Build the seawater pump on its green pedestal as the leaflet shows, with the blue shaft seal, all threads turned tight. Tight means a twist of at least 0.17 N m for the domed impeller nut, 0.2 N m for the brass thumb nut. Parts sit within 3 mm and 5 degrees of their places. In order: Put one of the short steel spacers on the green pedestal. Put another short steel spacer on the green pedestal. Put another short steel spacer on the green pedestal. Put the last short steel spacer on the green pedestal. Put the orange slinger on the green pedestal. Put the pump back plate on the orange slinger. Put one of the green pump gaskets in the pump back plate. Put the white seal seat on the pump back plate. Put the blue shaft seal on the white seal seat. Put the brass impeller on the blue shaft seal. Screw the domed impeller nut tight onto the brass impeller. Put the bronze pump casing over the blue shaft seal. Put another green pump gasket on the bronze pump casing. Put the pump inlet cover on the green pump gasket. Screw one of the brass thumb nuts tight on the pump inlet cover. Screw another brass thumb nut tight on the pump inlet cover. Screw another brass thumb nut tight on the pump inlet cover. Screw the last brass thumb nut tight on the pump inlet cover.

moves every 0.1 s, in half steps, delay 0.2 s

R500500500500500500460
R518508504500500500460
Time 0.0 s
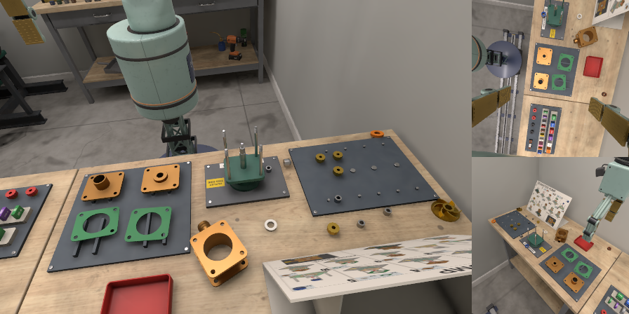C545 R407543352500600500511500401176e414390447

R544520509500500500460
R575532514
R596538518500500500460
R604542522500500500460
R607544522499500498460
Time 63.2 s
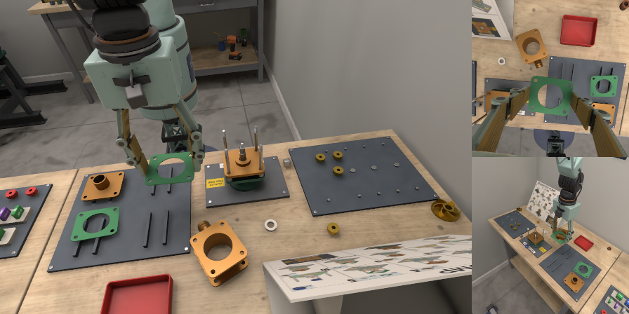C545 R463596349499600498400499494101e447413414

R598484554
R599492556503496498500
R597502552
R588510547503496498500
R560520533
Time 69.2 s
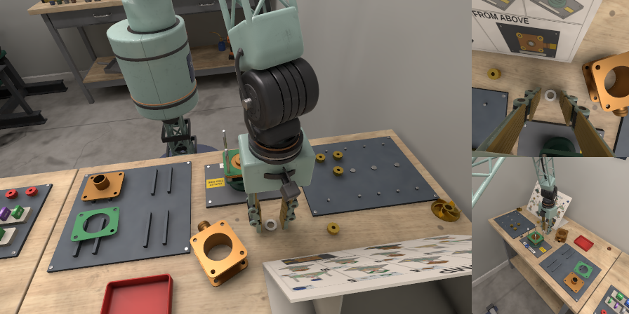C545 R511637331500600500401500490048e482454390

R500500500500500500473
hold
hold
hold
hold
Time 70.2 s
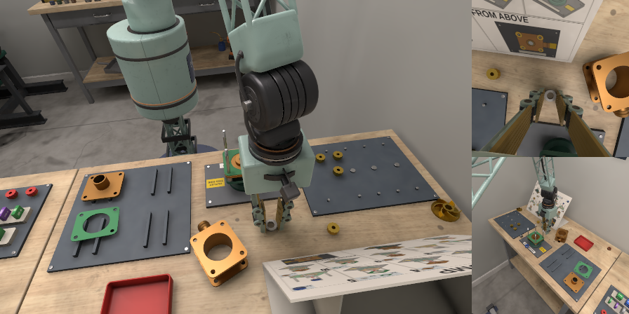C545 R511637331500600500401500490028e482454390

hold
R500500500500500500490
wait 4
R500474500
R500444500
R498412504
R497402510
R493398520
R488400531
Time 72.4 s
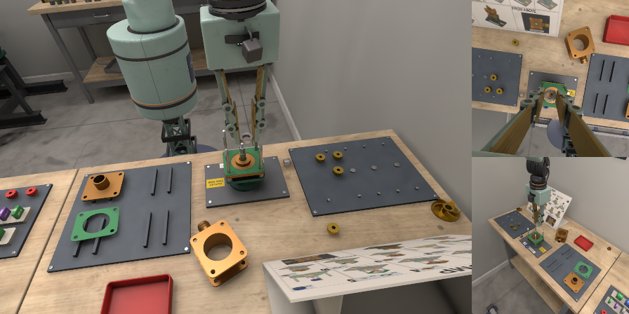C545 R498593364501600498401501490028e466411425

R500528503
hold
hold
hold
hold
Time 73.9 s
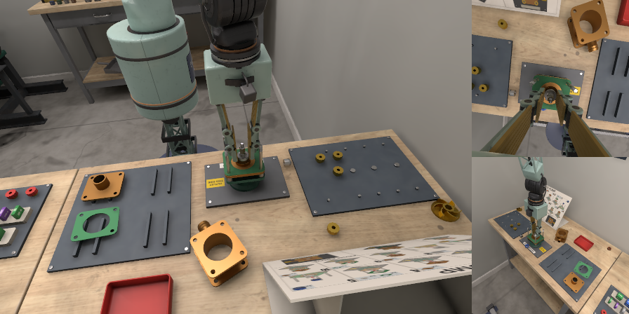C545 R497613367500600500401500490028e473423413

hold
R500500500500500500510
hold
hold
hold
R500496500
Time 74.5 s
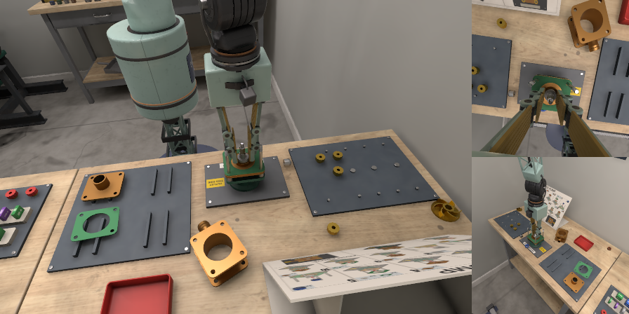C545 R497614367500600500401500490035e473423413

R500470500
R500440500
R498414501
R500406503501500502507
R502418516
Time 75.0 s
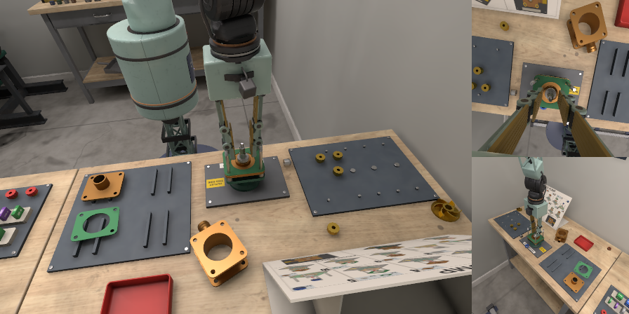C545 R497605367500600499401500490039e469416420

R506442535
R510478563
R511504582
R510530570
R505550544
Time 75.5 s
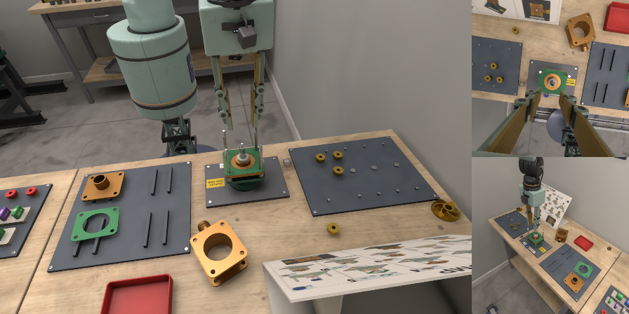C545 R498591377500600500401500490046e467406433

R502576519
R500596507
R500608500
R499608498
R500588500
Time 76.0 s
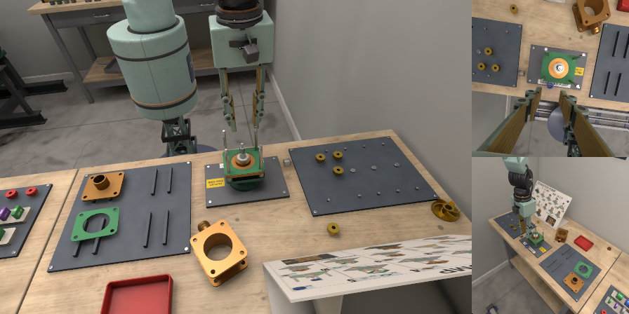C545 R499612385499600501401499490046e477417422

R500564500
R500532500
hold
hold
hold
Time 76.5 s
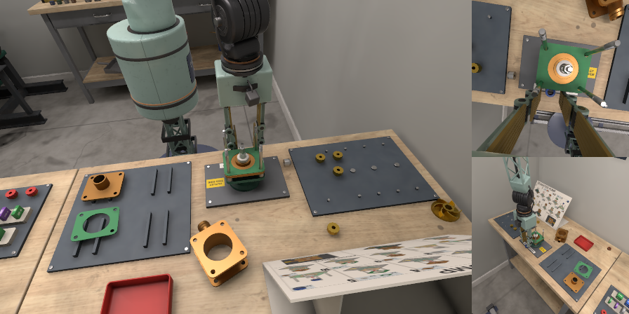C545 R499626385499600501401499490046e482428413

R500518500
R498532501
R498534501
R498524501
R500514500
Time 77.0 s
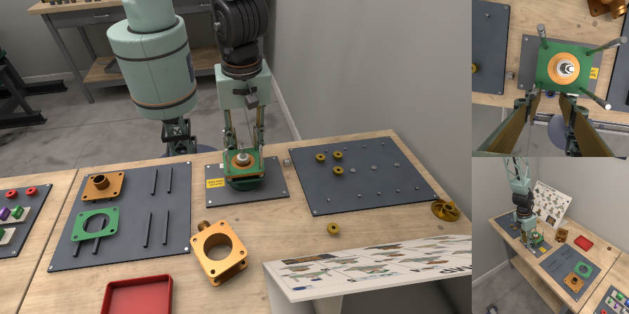C545 R499631385499600501401499490046e484432410

R500512500
R500506500
hold
hold
R500500500499500498471
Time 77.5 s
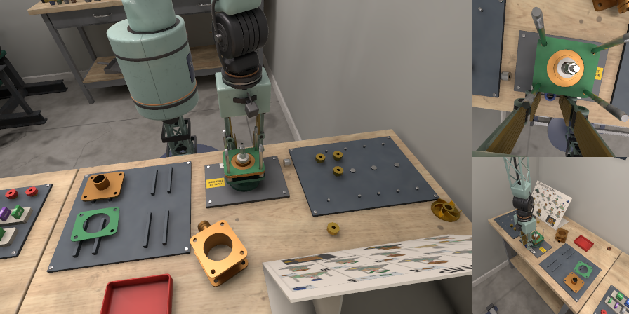C545 R499633385500600500401500490046e485434408

hold
hold
hold
hold
hold
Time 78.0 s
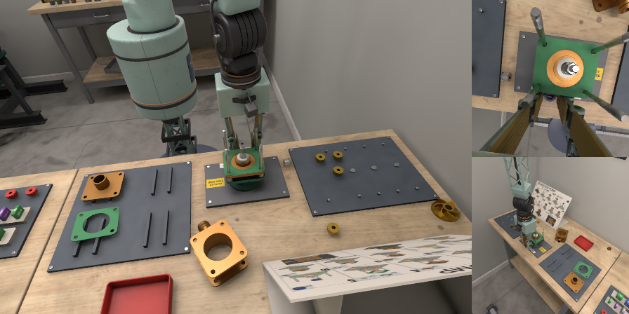C545 R499633385500600500401500490027e485434408

hold
hold
R500472500
R500440500
R498410501
R500398500
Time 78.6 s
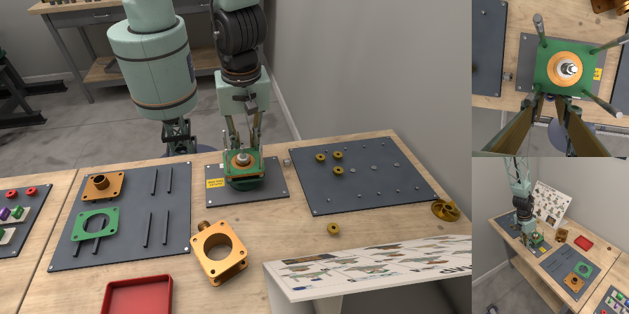C545 R499625385501600499401501490026e482429412

R500390500
R500388500
R499396496
R499406488
R497430470
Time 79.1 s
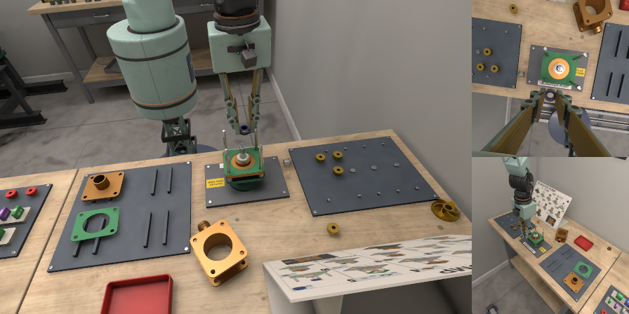C545 R499597385501600499401501490026e471409430

R494460449
R493500430
R492528423
R493544440
R494544469
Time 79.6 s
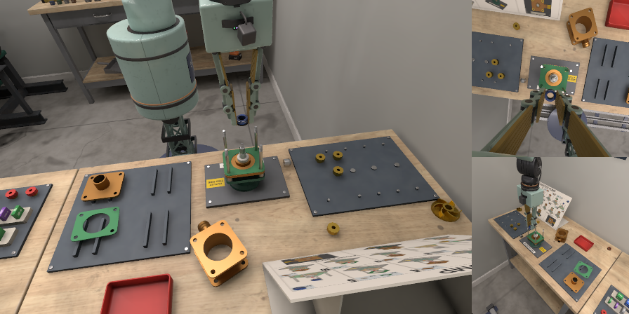C545 R497594370500600502401500490026e466409427

R497528490
hold
hold
hold
R502510499
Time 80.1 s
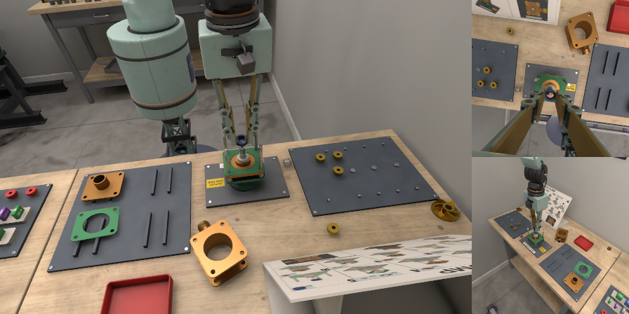C545 R497598367500600500401500490026e468413422

R502520499
R502532499
R500536500
R498538501
R500536500
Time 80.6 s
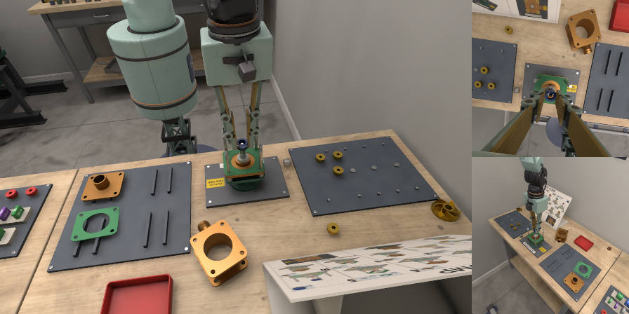C545 R497605367500600500401500490026e470417419

R500532500
R500526500
R500526500
R500530500
R500524500
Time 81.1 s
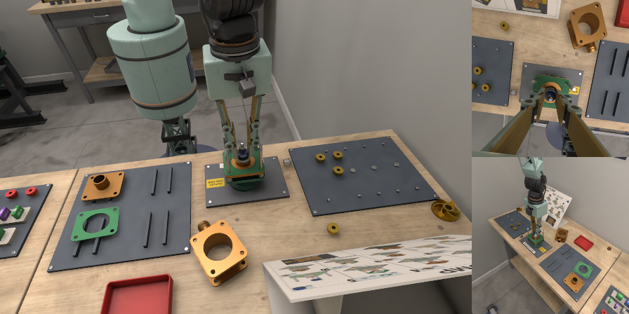C545 R497610367501600499401501490026e472421415

hold
hold
R500510500
R500502500501502502510
hold
R500502500500500500500
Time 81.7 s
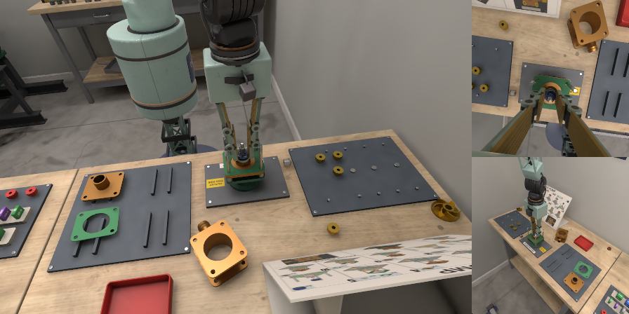C545 R497611367500600500401500490026e472421414

hold
R498494501
R500470500
R500442500
R500418500
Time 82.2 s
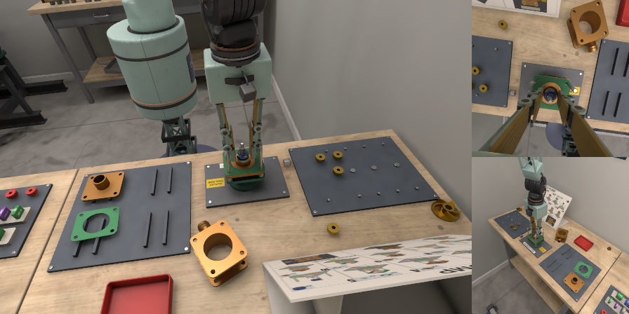C545 R497611367500600500400500490037e471420416

R501416502500498500500
R509434498502480499500
R521458494503460498524
R548484484505446496500
R576498478506436495500
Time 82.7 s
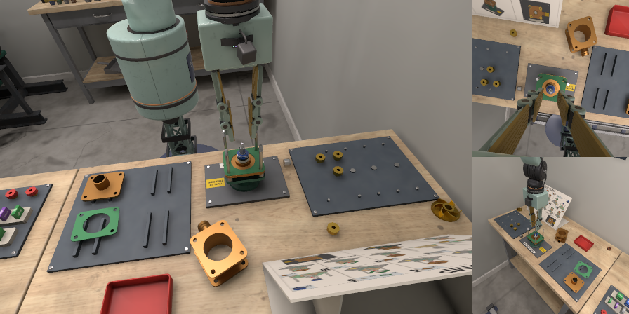C545 R498592367501600499402501481037e466410426

R597508472505438494500
R603514470502444493500
R606516471501450492500
R607520470500454490500
R607524470498458491500
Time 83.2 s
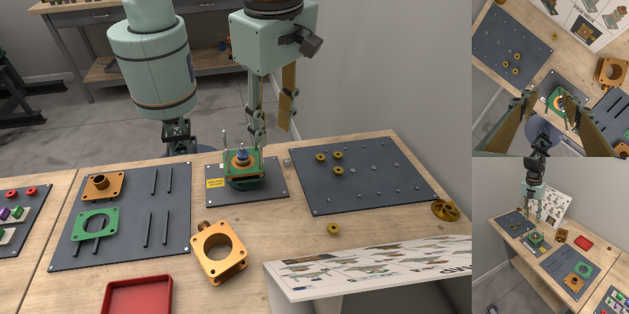C545 R522593360504600505428506431061e478419421

R607524470498460491500
R607526470498462491500
R606528468499462488500
R606528471499464488500
R606528471497464490500
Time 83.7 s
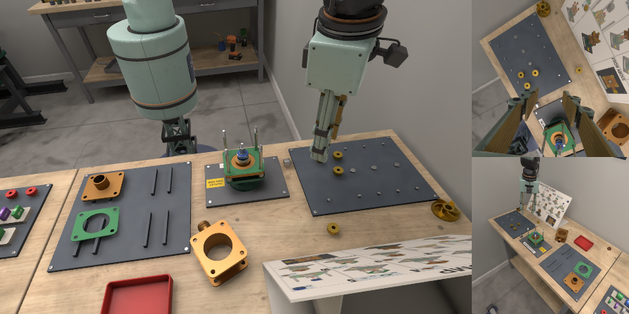C545 R550599353506599509459510410061e494434414

R606532471497464490500
R604532469496462488500
R606532468496462488500
R604534469496462488500
R606538471498460487500
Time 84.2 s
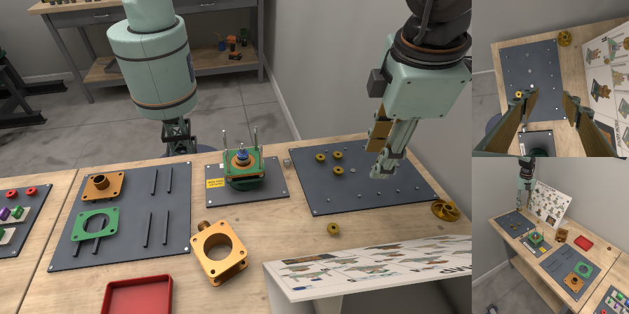C545 R575605346508599511489512401061e509453409

R604540469496456485500
R602540469495454484500
R601542472492450483500
R591546474494442482500
R576548478493438480500
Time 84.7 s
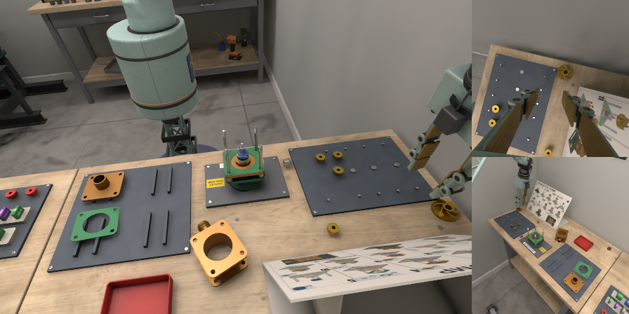C545 R601614339511598514530510405061e522479403

R547546482494450482500
R524536492494466485500
R508522497496484491500
R500508497498496494500
R500500497
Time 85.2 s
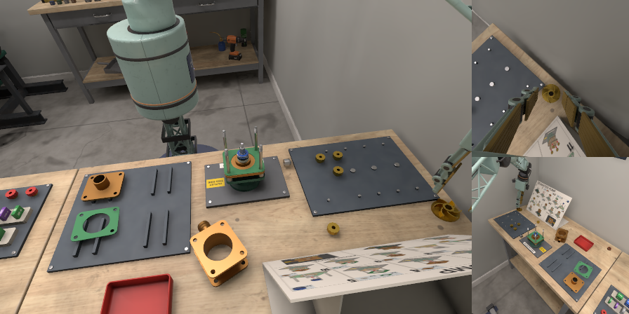C545 R615625335515597516568502427061e527497400

R499500498
R500504500
R499520498
R499536498
R500544500
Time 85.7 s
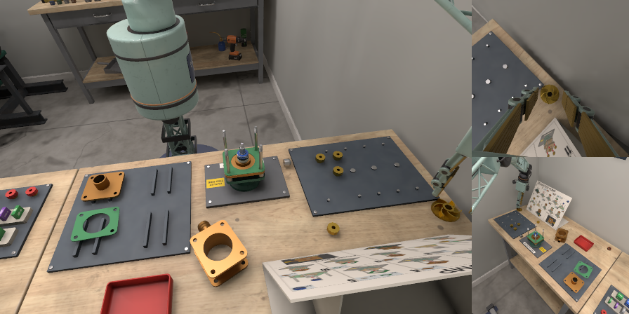C545 R615626335517597516568500427061e527497400

R500532500
R500520500
R500516500
hold
hold
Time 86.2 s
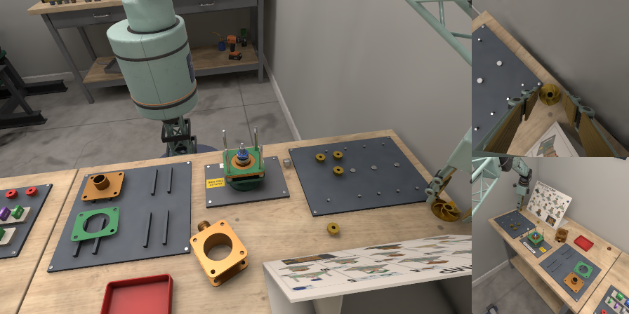C545 R615634335517597516568500427061e528502399

R500498500500500500478
hold
hold
hold
hold
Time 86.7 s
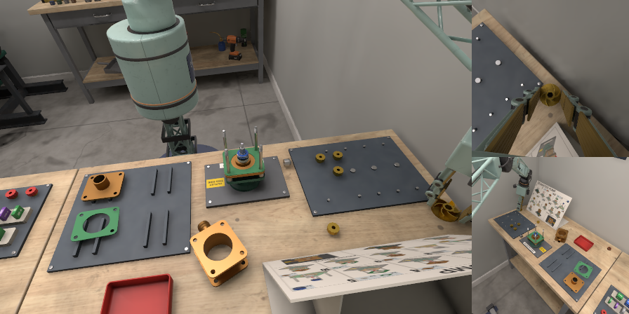C545 R615635335517597516568500427049e528502399

hold
R500480500
R496460501500502500500
R476448505498512501500
R454452512498522501500
R428450521500524503500
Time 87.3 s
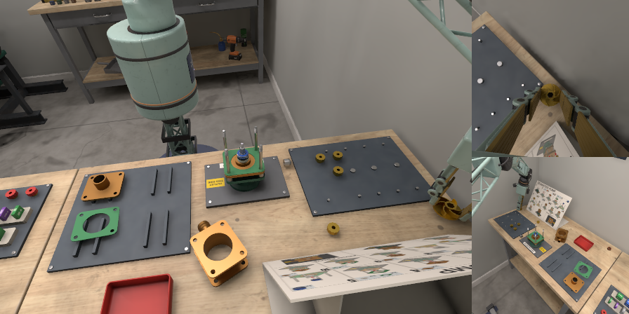C545 R614630335517597516567500426049e526495400

R411446524500522503500
R403448528502518503500
R402452529504516505500
R402454529505514506500
R402454529505512506500
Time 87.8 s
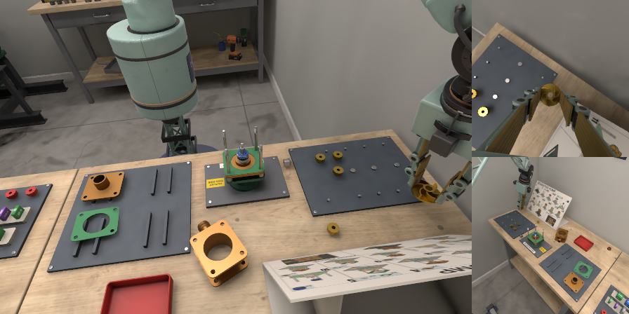C545 R591616341521597509549497413049e512462405

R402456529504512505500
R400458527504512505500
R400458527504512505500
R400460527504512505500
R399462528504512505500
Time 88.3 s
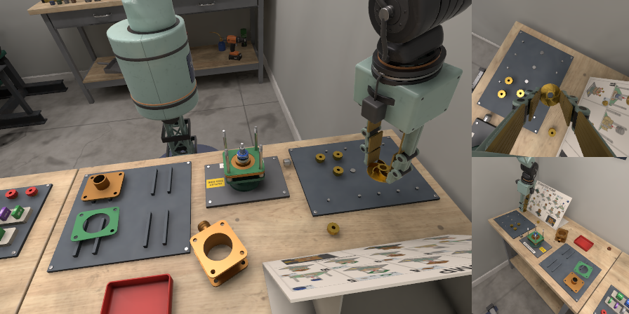C545 R565605348522597507538498407049e496440410

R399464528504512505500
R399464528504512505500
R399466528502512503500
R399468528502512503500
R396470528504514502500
